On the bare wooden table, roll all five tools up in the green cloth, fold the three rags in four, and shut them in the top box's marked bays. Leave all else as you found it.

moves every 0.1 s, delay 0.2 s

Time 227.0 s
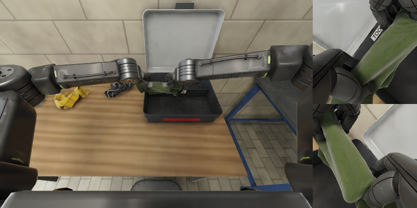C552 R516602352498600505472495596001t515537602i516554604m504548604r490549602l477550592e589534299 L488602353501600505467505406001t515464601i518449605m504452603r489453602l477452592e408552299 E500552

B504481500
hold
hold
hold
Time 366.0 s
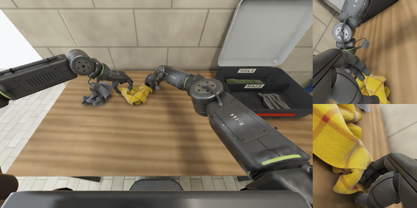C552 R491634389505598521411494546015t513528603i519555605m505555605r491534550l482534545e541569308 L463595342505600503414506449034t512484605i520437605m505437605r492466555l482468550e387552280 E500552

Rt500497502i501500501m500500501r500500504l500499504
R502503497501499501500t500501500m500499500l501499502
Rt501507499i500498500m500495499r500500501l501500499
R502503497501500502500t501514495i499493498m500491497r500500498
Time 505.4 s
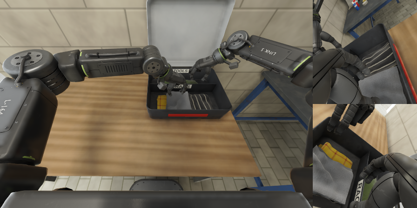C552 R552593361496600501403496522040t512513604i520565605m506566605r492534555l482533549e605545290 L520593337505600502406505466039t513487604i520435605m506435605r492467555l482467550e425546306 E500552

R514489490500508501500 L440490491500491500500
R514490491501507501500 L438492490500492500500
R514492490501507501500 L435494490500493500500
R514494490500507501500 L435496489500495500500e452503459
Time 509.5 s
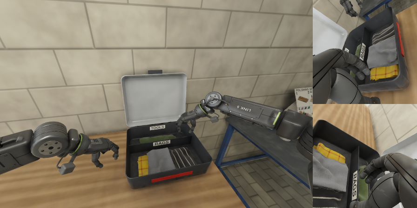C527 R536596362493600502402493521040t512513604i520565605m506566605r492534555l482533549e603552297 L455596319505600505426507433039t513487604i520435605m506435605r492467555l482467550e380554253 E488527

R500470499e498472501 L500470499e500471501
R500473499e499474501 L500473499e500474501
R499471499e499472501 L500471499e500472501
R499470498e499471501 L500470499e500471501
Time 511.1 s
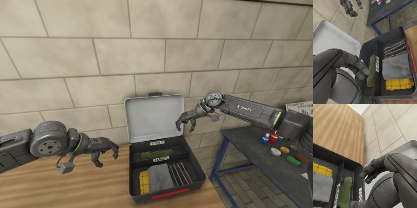C527 R536595362493600502402493521040t512513604i520565605m506566605r492534555l482533549e603551297 L455595319505600505426507433039t513487604i520435605m506435605r492467555l482467550e380554252 E488527

R499471499e498471502 L500471499e500471501
R499473498e498472502 L500473498e500471501
R500477498e499475502 L500477498e500475501
R500483498e499481501 L500484499e500482501
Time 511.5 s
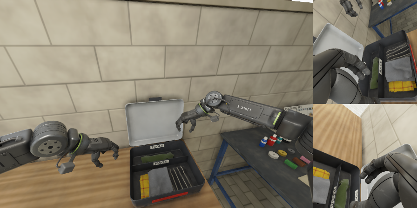C527 R536596362493600501402493521040t512513604i520565605m506566605r492534555l482533549e603552297 L455596319505600504426507433039t513487604i520435605m506435605r492467555l482467550e380554252 E488527

L500491499e500491501
L500496499e500497501
Le500497500
hold
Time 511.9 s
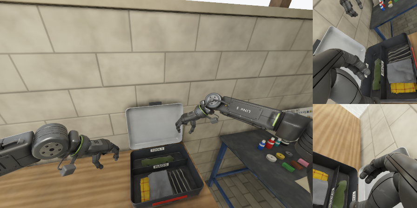C527 R536597362493600502402493521040t512513604i520565605m506566605r492534555l482533549e603552297 L455598319505600505426507433039t513487604i520435605m506435605r492467555l482467550e380555253 E488527

hold
hold
hold
B501503500
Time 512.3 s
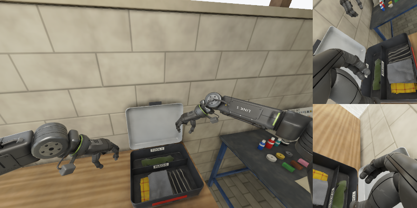C527 R536597362493600501402493521040t512513604i520565605m506566605r492534555l482533549e603552297 L455597319505600505426507433039t513487604i520435605m506435605r492467555l482467550e380554252 E488527

B505513500
B510528500
B515542500
B518550500
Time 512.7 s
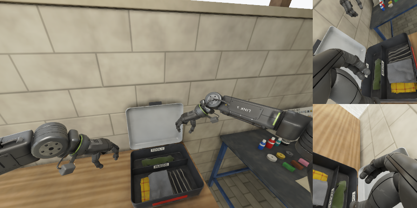C527 R535597362493600502402493521040t512513604i520565605m506566605r492534555l482533549e601552297 L455597319505600505426507433039t513487604i520435605m506435605r492467555l482467550e378554253 E488527

B519550500
B516545500
L507498498500500500500 B512533499
L511497497 B506518499
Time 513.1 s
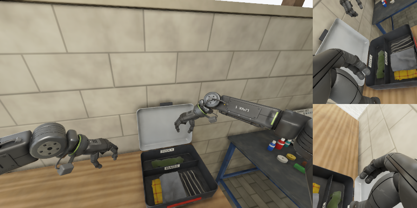C527 R535596362494600501402494521040t512513604i520565605m506566605r492534555l482533549e603552297 L455597319506600504426507433039t513487604i520435605m506435605r492467555l482467550e380554252 E488527

hold
hold
hold
hold
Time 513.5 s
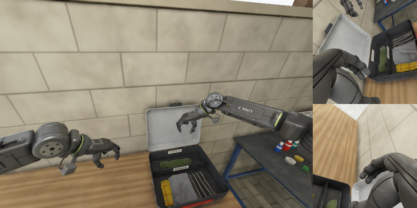C527 R537596361494600502402494521040t512513604i520565605m506566605r492534555l482533549e606552296 L457597319506600504426507433039t513487604i520435605m506435605r492467555l482467550e382553253 E488527

hold
hold
hold
hold
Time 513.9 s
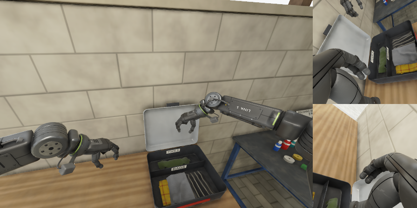C527 R535597362493600501402493521040t512513604i520565605m506566605r492534555l482533549e602552297 L455597319506600504426507433039t513487604i520435605m506435605r492467555l482467550e379554252 E488527

hold
hold
hold
hold
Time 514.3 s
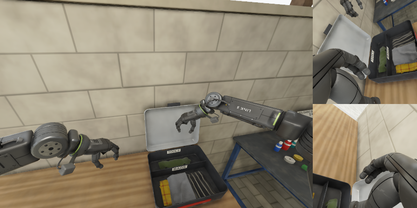C527 R536596362493600502402493521040t512513604i520565605m506566605r492534555l482533549e603552297 L455597319506600504426507433039t513487604i520435605m506435605r492467555l482467550e380554252 E488527

hold
hold
R496496500502500503500
R487489503505499509500
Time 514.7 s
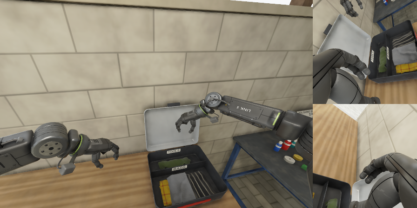C527 R536597362493600501402493521040t512513604i520565605m506566605r492534555l482533549e603552297 L455597319506600504426507433039t513487604i520435605m506435605r492467555l482467550e380554252 E488527

R473478509509499517500e496502504
R461464516515500526500e495502505
R453449523520504534500e495503505
R453434531524510540500e495505505
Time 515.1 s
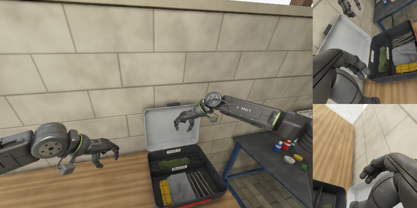C527 R532594363486599506403485519040t512513604i520565605m506566605r492534555l482533549e602553297 L455597319506600504426507433039t513487604i520435605m506435605r492467555l482467550e379554252 E488527

R461423540526518543500e494507506
R477419549525528542500e494509506
R498426555520538538500l500500501e493510507
R518442557511546531500e494510506
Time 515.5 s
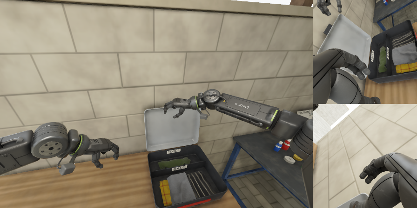C527 R516575373450581530419444518040t512513604i520565605m506566605r492534555l482533549e601553298 L455597319506600504426507433039t513487604i520435605m506435605r492467555l482467550e380554252 E488527

R534468554499550521500e493512507
R543494544488550512500l501499500e493513507
R544521530478545502500e493515507
R539540514470536495500e493513506
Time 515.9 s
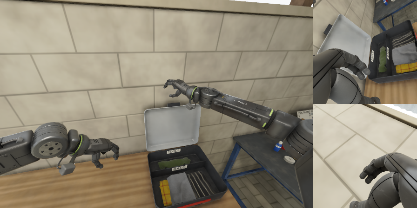C527 R517553393447554565457416534040t512513604i520565605m506566605r492534555l482533550e599555300 L455597319506600504426507433039t513487604i520435605m506435605r492467555l482467550e380554252 E488527

R531549498466527490500e494511505
R522549486466518489500e494508504
R514543480470510489500e495506504
R508532481477505491500
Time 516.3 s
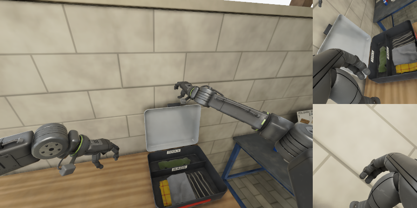C527 R531563401477572565480431569040t512513604i520565605m506566605r492534555l482532550e598560301 L455597319506600504426507433039t513487604i520435605m506435605r492467555l482467550e380554252 E488527

R504519486485502494500
hold
hold
hold
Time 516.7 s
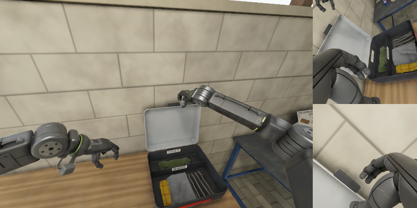C527 R535575395490589544481455587040t512513604i520565605m506566605r492534555l482532550e597561302 L455597319506600504426507433039t513487604i520435605m506435605r492467555l482467550e380554252 E488527

hold
R499500504
R498500510m500499500
R496501520
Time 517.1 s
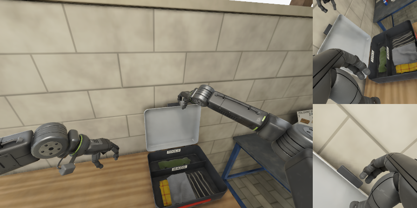C527 R536576394491591541481458589040t512513604i520565605m506566605r492534555l482532550e597560302 L455597319506600504426507433039t513487604i520435605m506435605r492467555l482467550e380554252 E488527

R495502527t500501500
R494504531
R494506531
R495507530500500500500
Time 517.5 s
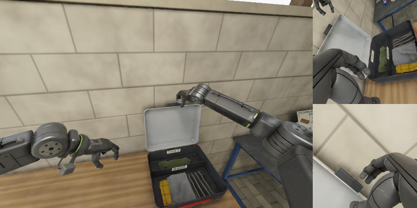C527 R534577401491591541481458589039t513513604i520565605m506565605r492534555l482532550e593561305 L455597319506600504426507433039t513487604i520435605m506435605r492467555l482467550e380554252 E488527

R495509529
R495510528
R494511527
R494514526
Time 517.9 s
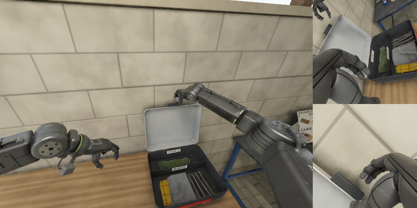C527 R533579411491591540480459589039t513514604i520565605m506565605r492534555l482532550e585561310 L455597319506600504426507433039t513487604i520435605m506435605r492467555l482467550e380554252 E488527

R495517525
R496517520
R497514514
R498509507
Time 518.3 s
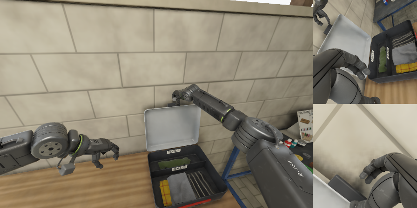C527 R531584420491591540480459589039t513514604i520565605m506565605r492534555l482532550e574562314 L456597319506600504426507433039t513487604i520435605m506435605r492467555l482467550e380554252 E488527

hold
hold
hold
hold
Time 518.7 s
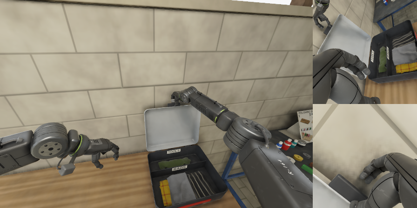C527 R530587423491591541481458589039t513514604i520565605m506565605r492534555l482532550e569564315 L456597319506600504426507433039t513487604i520435605m506435605r492467555l482467550e380554252 E488527

hold
R500501498
R500503498
R501505498
R501506498
R501507498
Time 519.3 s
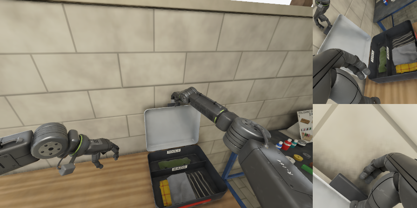C527 R530588423491591541481458589039t513514604i520565605m506565605r492534555l482532550e569564315 L456597319506600504426507433039t513487604i520435605m506435605r492467555l482467550e380554252 E488527

R500507498
R500507498
R500507498
R501507498
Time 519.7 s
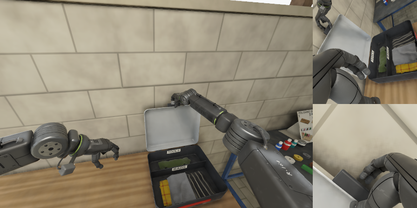C527 R530590423491591541481458589039t513514604i520565605m506565605r492534555l482532550e569565315 L456597319506600504426507433039t513487604i520435605m506435605r492467555l482467550e380554252 E488527

R501507498
R500506498
R500504498
hold
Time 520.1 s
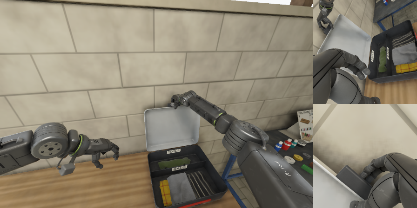C527 R530593423491591541481458589039t513514604i520565605m506565605r492534555l482532550e568566315 L456597319506600504426507433039t513487604i520435605m506435605r492467555l482467550e380554252 E488527

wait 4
R500499497
R501499496
hold
hold
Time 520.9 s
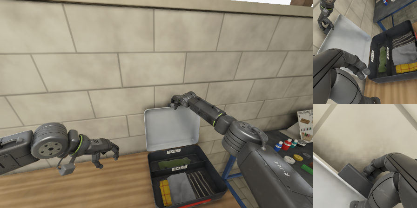C527 R530594423491591541481458589039t513514604i520565605m506565605r492534555l482532550e568567315 L456597319506600504426507433039t513487604i520435605m506435605r492467555l482467550e380554252 E488527

hold
hold
R500498495500501501500t500501500i500499500m500499500
R501496492t500506500i500497500m500497500r500500499l500500499
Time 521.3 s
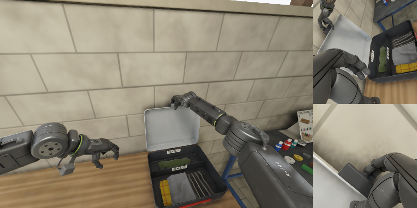C527 R530594423491591541481458589039t513514604i520565605m506565605r492534555l482532550e569567315 L456597319506600504426507433039t513487604i520435605m506435605r492467555l482467550e380554252 E488527

R502494487t500502500i500498500r500500501l500501500
R504493484t500502500r500500501e517496496
R504493482499500500500t500505499i500496500m500496499r500500499l500500499
R504492481t501508499m500495499r500500497l500500498
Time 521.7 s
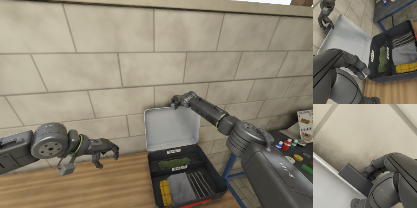C527 R531593421491591541482458589034t513517604i520563605m506563606r492534555l482533550e571567314 L456597319506600504426507433039t513487604i520435605m506435605r492467555l482467550e380554252 E488527

R504493480t501510498i499495499m500494498
R504494479499500500500t500504499i499498499m500498499r500500498l501500498
R504495479498500499500t500503499i500498499m500498499r500500498l501500498
R504495480t500498500i500501500m499500500r500500498
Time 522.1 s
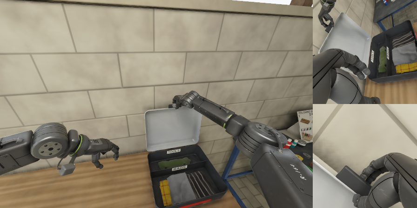C527 R532591416491591540482459589021t514525603i520559605m506559604r492534553l482533548e578566312 L456597319506600504426507433039t513487604i520435605m506435605r492467555l482467550e380554252 E488527

R504495480498499500500t500501500i500499500m500498500r500500498l500500498
R503496480498499500500t500498501i500500501m500499500r500500498l500500498
R503497483t500502500i500498500m500498499r500500498
R502498486498500500500t500502500r500500498l500501498
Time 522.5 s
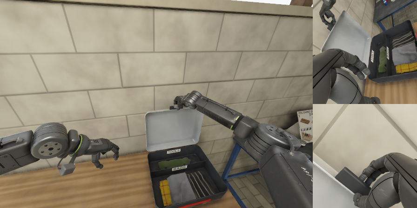C527 R533590410492592539481460590021t513526603i519559605m505558605r492534551l482533546e584566310 L455597319506600504426507433039t513487604i520435605m506435605r492467555l482467550e380554252 E488527

Rt500507499i500494499m500494499r500501498
hold
Rt500505499l500501499
Rt500504499i500497500m500496500r499501499
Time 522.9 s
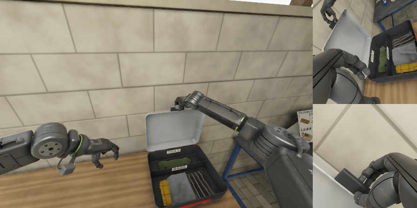C527 R534589406491593537481462591013t513529603i520555604m505555604r492534548l482534543e587565308 L455597319506600504426507433039t513487604i520435605m506435605r492467555l482467550e380554252 E488527

Ri500497499m500496499
R501499498t500504499i500496499
Rm500496499r500501500
Rt500505499i499497500
hold
Rt500504499
Rt500502500
R501500499t500500501i500499500m499498500l500500501
Rt500499500r500499501
Rt500498500i501500500m500499500r500499502l500499502
Rt500498500r500499503l501499503
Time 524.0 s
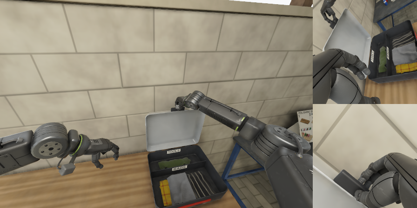C527 R534589406491593537481462591008t513531604i519552605m505552605r491536547l482535543e588565308 L455597319506600504426507433039t513487604i520435605m506435605r492467555l482467550e380554252 E488527

Rt500498501i500501500r500499503l501499503
R500499499t500498501r500499503l501499503
R500499496501500500500t500502500i500499500m500498500
R501499491t500498500i500499500m500501500r500500502l500500501
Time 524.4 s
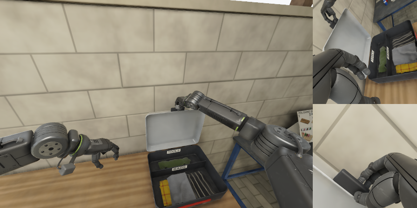C527 R534590406491593537481462591011t513528604i520552605m506552605r492534551l482534546e588565308 L455597319506600504426507433039t513487604i520435605m506435605r492467555l482467550e380554252 E488527

R503499483502500499500t500499500m500500501r500500503l500499502
R505500475503499499500r500499502l500500501
R506501470503499500500m500499500r500500502l500500501
R507502467503500501500l500500501e524503483
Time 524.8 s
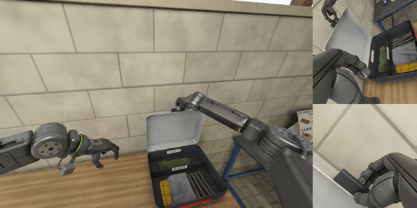C527 R534589403492592538481461590012t513527604i520552605m506552606r492534554l482533549e590566307 L456597319506600504426507433039t513487604i520435605m506435605r492467555l482467550e380554252 E488527

R507503466503500501500e524502482
R507504466503500501500e523501482
R506506467503500501500
R506507467503500501500
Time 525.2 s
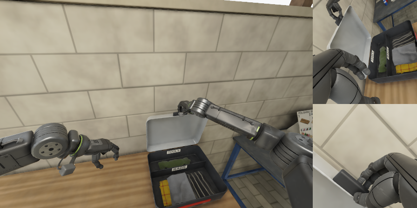C527 R536591393491591542481457588012t513527604i520552605m506552606r492534555l482533550e597567302 L455597319506600504426507433039t513487604i520435605m506435605r492467555l482467550e380554252 E488527

R506508467503500500500
R506509467504499500500
R506510467504499501500
R506510468504499501500
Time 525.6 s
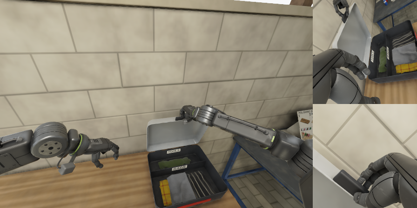C527 R539592383491589545481454587012t513527604i520552605m506551605r492534555l482533550e605568295 L455597319506600504426507433039t513487604i520435605m506435605r492467555l482467550e380554252 E488527

R507511468505500501500
R506512469505500501500
R506514469505500501500
R506515470505500501500
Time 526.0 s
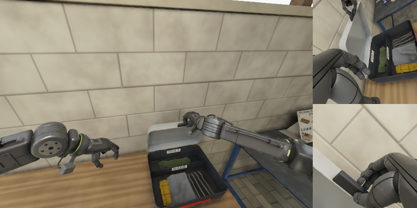C527 R541596374490586550482449584012t513527604i520552605m506551605r492534555l482533550e611569288 L455597319506600504426507433039t513487604i520435605m506435605r492467555l482467550e380554252 E488527

R506515470505500501500t499500500
R506516470505500501500
R506517471506500501500t499501500
R506518471506500502500
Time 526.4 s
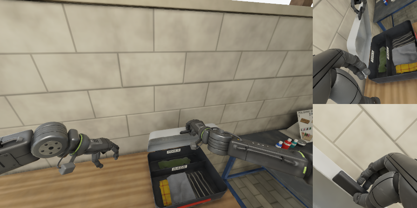C527 R543600364489583555482444581013t513526604i520552605m506551605r492534555l482533550e616570282 L455597319506600504426507433039t513487604i520435605m506435605r492467555l482467550e380554253 E488527

R506519472506500502500t500502500
R505519472506500502500
R505520473506500501500
R505521474506499501500t500502500
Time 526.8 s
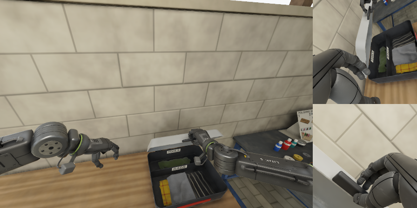C527 R545606356487579560484438577013t512526605i520552605m506551605r492534555l482533550e619571275 L455597319506600504426507433039t513487604i520435605m506435605r492467555l482467550e380554253 E488527

R505522475506500501500t500503500
R505522475506500501500
R504521477505500501500t500503499
R503517482504499501500t500503499
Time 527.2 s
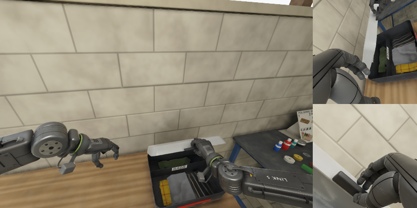C527 R546613348486574566484433573013t512526605i520552605m506551605r492534555l482533550e621572271 L455597319506600504426507433039t513487604i520435605m506435605r492467555l482467550e380554253 E488527

R502512487
hold
R500502496501500500500t500503499
hold
